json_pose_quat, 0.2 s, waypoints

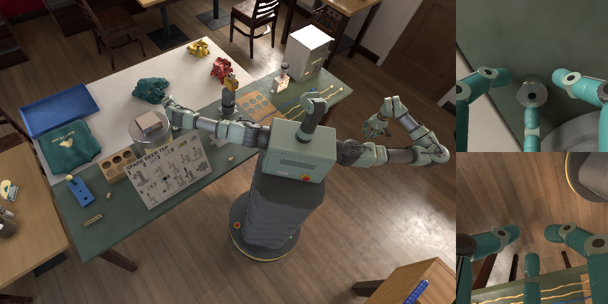R 318 -407 266, 0 0 -100, 0 100 0, 31, tips 0 -24 147, 20 12 147, -20 12 146. L 304 720 18, 0 0 -100, -51 -86 0, 48, tips 0 32 146, 28 -16 147, -28 -16 147. Base. Camera -659 207 1385, 53 8 -85, 20 -98 3
{"right": {"position": [0.318, -0.407, 0.266], "rotation": [0.002, -0.001, -1.000, 0.000], "gripper": 0.031, "thumb": [0.000, -0.024, 0.147], "index": [0.020, 0.012, 0.147], "middle": [-0.020, 0.012, 0.146]}, "left": {"position": [0.304, 0.720, 0.018], "rotation": [0.002, 0.965, -0.263, 0.000], "gripper": 0.048, "thumb": [0.000, 0.032, 0.146], "index": [0.028, -0.016, 0.147], "middle": [-0.028, -0.016, 0.147]}, "base": [0.000, 0.000, 0.000]}

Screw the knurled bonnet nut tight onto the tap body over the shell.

{"right": {"thumb": [0.000, -0.023, 0.146], "index": [0.021, 0.011, 0.146], "middle": [-0.021, 0.012, 0.146]}, "left": {"gripper": 0.040, "thumb": [0.000, 0.028, 0.146], "index": [0.023, -0.013, 0.147], "middle": [-0.023, -0.013, 0.147]}}
